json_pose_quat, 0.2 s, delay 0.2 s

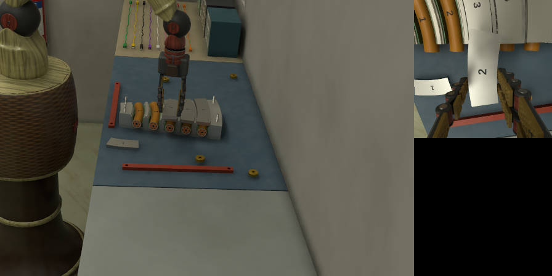R 537 -95 134, -1 0 -100, 100 -2 -1, 46. Base. Camera 641 -1599 935, 1 86 -51, 99 4 10
{"arm": {"position": [0.537, -0.095, 0.134], "rotation": [0.002, -0.714, -0.700, 0.003], "gripper": 0.046}, "base": [0.000, 0.000, 0.000]}

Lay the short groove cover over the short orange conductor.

{"arm": {"position": [0.531, -0.081, 0.141], "rotation": [0.005, -0.594, -0.805, 0.000], "gripper": 0.034}}
